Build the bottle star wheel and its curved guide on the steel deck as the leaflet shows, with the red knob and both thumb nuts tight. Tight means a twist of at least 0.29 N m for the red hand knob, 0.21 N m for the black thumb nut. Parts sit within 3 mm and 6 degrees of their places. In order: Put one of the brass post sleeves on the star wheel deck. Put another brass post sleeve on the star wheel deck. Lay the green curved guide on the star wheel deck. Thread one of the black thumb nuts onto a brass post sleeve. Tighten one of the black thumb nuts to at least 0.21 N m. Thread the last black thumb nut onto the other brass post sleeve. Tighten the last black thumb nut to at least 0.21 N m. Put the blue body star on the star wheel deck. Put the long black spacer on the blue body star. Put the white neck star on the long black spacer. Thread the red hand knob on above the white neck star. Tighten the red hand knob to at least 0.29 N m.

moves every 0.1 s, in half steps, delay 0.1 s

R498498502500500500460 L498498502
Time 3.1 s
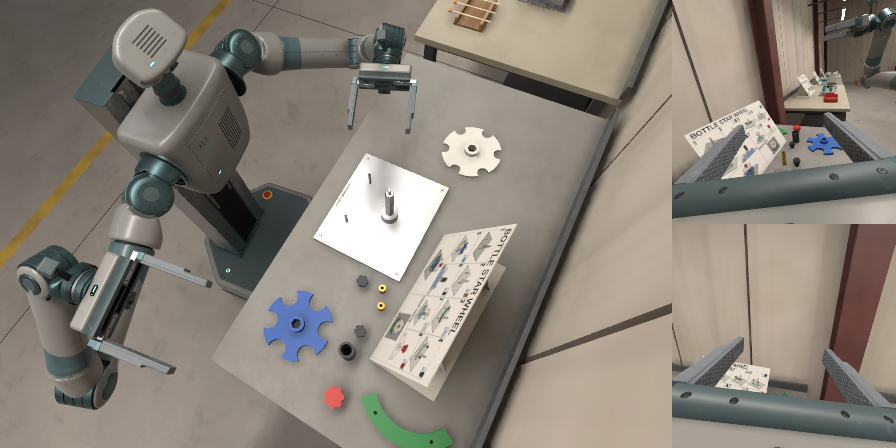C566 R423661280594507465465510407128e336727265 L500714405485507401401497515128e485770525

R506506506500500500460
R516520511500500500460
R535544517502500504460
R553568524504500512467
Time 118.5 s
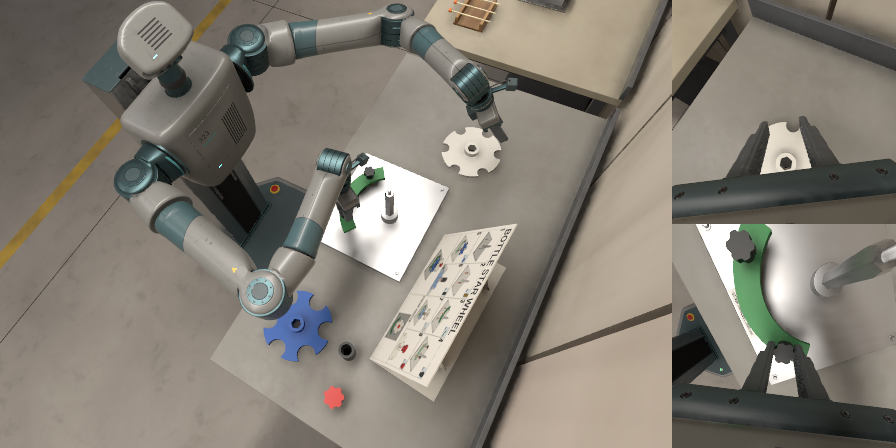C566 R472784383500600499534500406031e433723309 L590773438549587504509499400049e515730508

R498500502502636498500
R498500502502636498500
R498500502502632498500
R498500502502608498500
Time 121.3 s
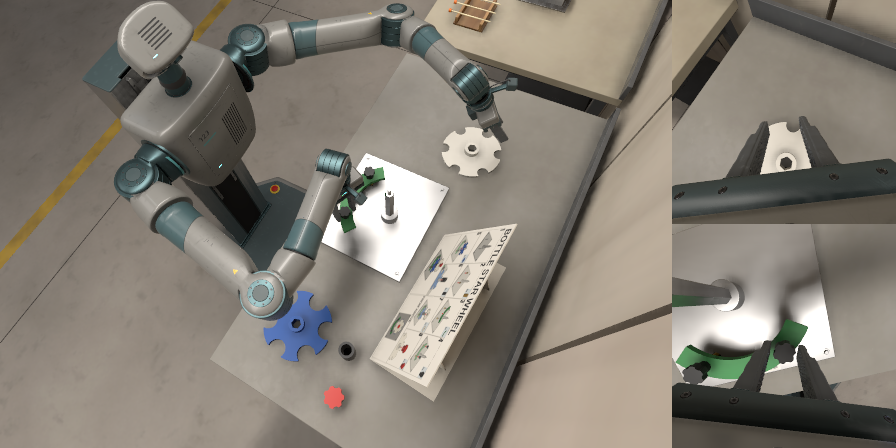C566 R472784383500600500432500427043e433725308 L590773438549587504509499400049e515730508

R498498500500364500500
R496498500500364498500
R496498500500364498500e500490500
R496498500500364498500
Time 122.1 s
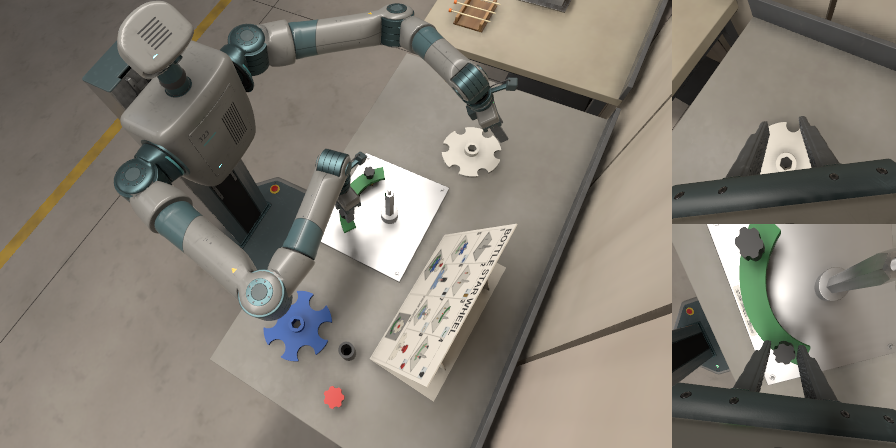C566 R472784383500600500572500430043e433723308 L590773438549587504509499400049e515730508

R496498500500364500500
R496498500500364498500
R498498500500364498500
R498498500500364498500
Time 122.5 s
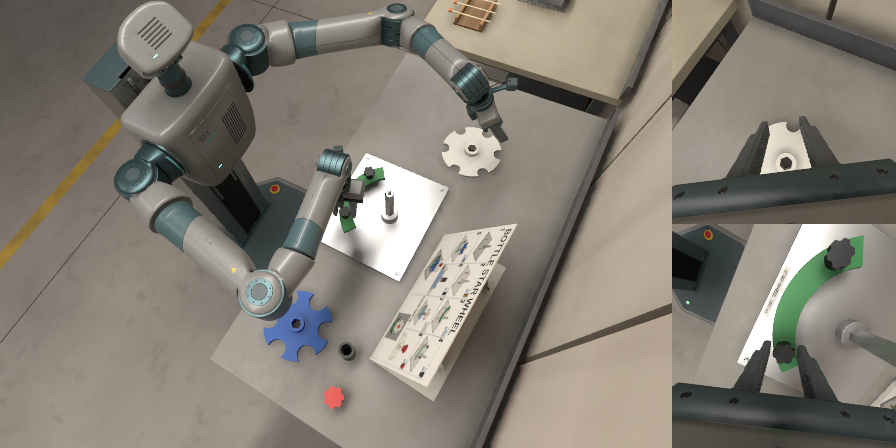C566 R472784383500600501600500501043e432723308 L590774438549587504509499400049e515730508

R498498500498364500500
R498500500498364500500
R498498500500364500500
R496498500500364500500e500494500
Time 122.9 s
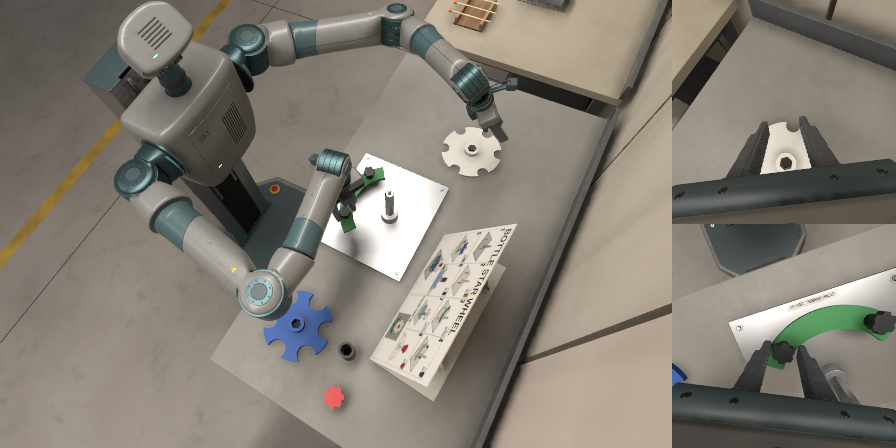C566 R472784383500600500571500570043e433722308 L590774438549587504509499400049e515730508

R496498498500370500500
R496498498500398498500
R498498500500432498476
R498498500500464498500
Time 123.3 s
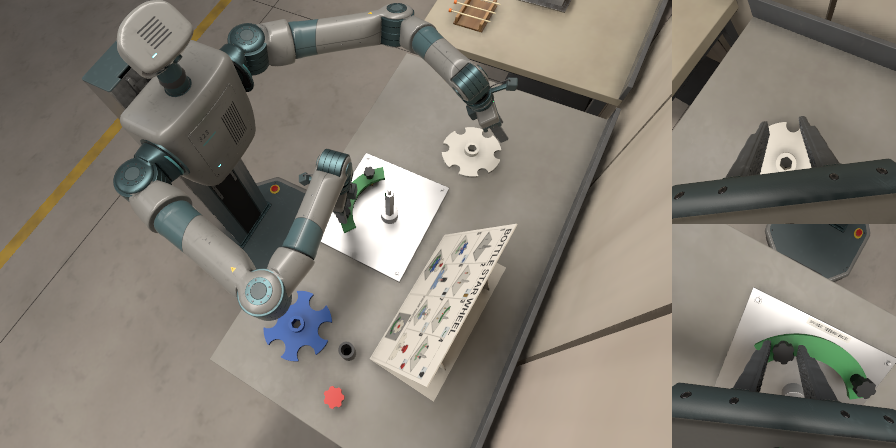C566 R472784383500600501511499599042e432721308 L590773438549587504509499400049e515730508

R498498502500484500500
hold
R498498500500498500500
hold
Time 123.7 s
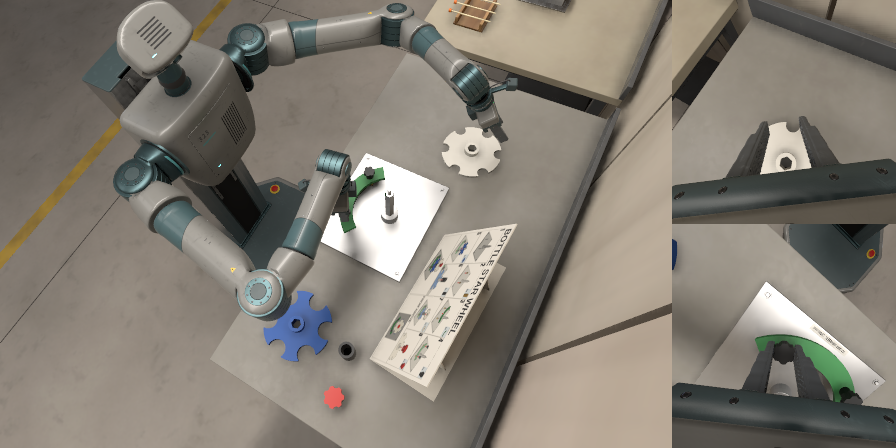C566 R472784383500600500500500600031e433721308 L590773438549587504509499400049e515730508

hold
hold
R498498500500544500500
R498498502500586500500
R498498502500620500500
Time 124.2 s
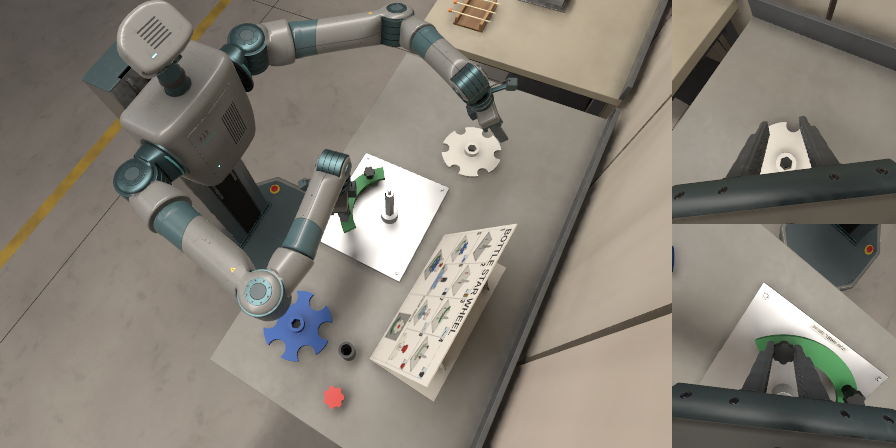C566 R472784383500600500519500598031e433722308 L590773438549587504509499400049e515730508

R498498500500632500500
R498498500500636500500
R498498500500636500500
R498498500502636500500e498500498
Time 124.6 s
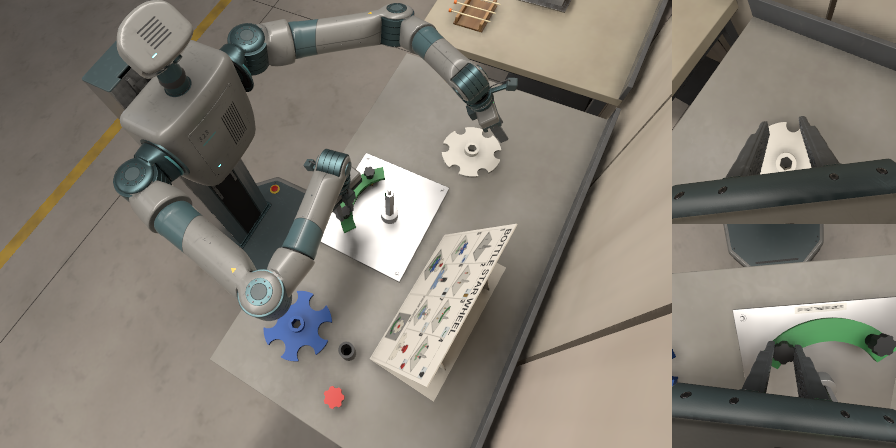C566 R472784383500600500581500558031e433722308 L590773438549587504509499400049e515730508

R498498500502636500500
R498498500502636500500
R498498500502638500500
R498498500502638500500
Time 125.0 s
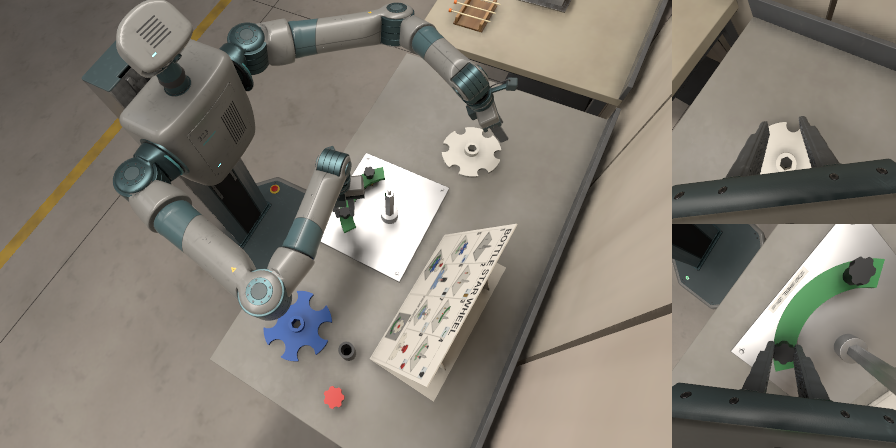C566 R472784383500600500597500475031e433722308 L590773438549587504509499400049e515730508

R498498500502638500500
R498498500502636500500
R498498500502636500500
R498498500502636500500
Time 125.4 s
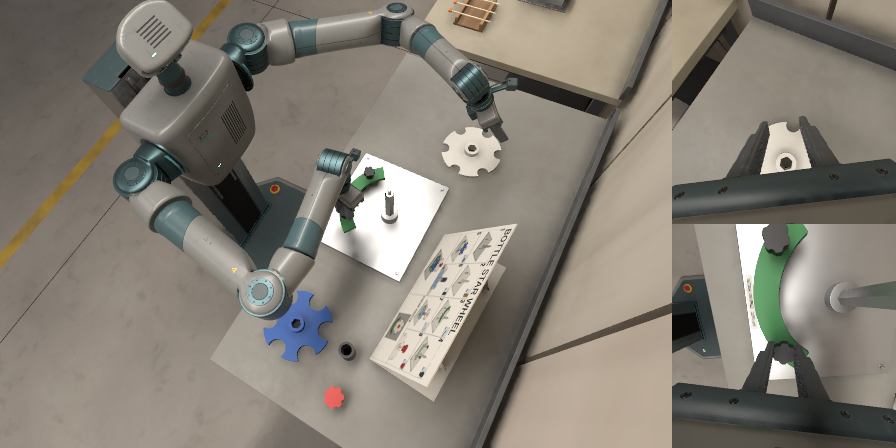C566 R472784383500600500552500414031e433723308 L590774438549587504509499400049e515730508

R498498500502636500500e498506498
R498498502502638500500
R498498502502638498500
R498498502502638498500
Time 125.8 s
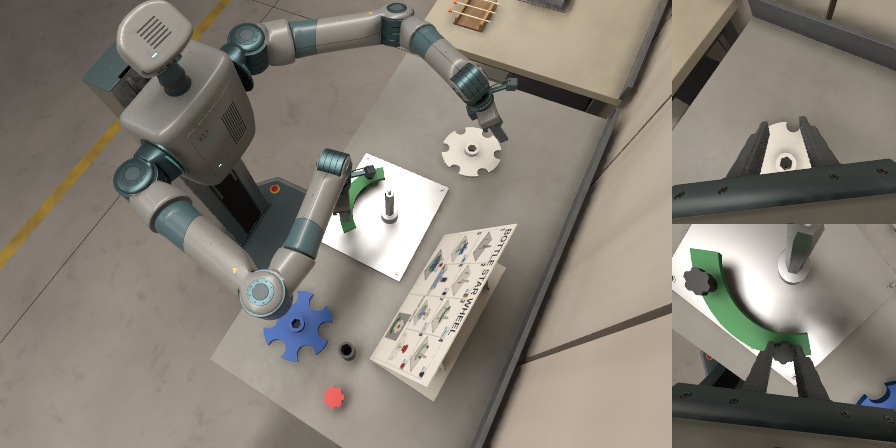C566 R472784383500600500486500401031e433724308 L590774438549587504509499400049e515730508

R498498502502636498500
R498498502502636498500
R498498502502636498500e498504498
R498498502502636498500
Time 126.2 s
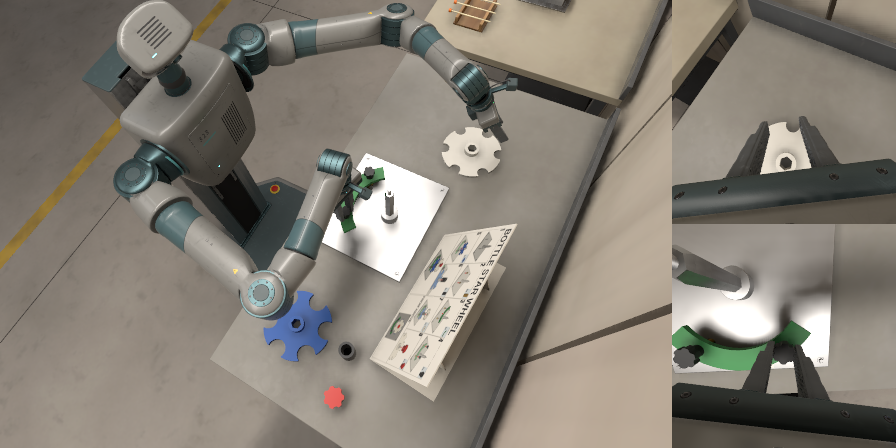C566 R472784383500600500421500439031e433725309 L590773438549587504509499400049e515730508

R498498502502630498500
R498498502502602498500
R498498502500566498512
R498498502500534498500
